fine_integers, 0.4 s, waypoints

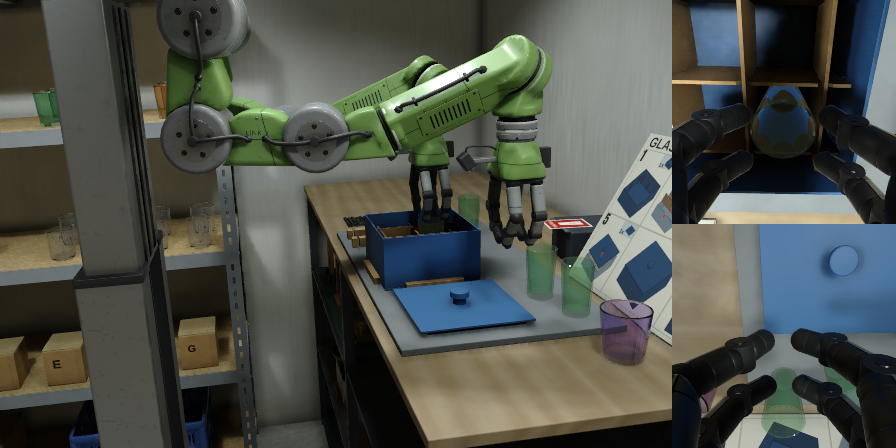R 524 -262 153, 0 0 -100, -3 100 0, 10, tips 18 -13 146, 18 13 146, -18 13 146, -18 -14 147. L 475 40 125, 2 0 -100, 0 100 0, 45, tips 19 30 146, 18 -31 147, -18 -30 146, -18 31 147. Base. Camera 134 -1187 452, 12 96 -26, 99 -14 -5
52413,-26184,15329,-438,31380,-32,1020,1849,-1348,14633,1842,1273,14620,-1842,1318,14617,-1842,-1358,14663,47476,3976,12460,-69,31254,14,4481,1888,3023,14625,1842,-3059,14662,-1842,-3034,14649,-1842,3079,14678,0,0,0

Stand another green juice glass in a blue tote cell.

52425,-26154,15336,-438,31412,-140,1041,1849,-1349,14629,1842,1236,14596,-1842,1331,14614,-1842,-1377,14698,50538,7952,15316,2561,31325,-5,5276,1888,3423,14625,1842,-3459,14661,-1842,-3434,14649,-1842,3479,14678,24,-21,-2
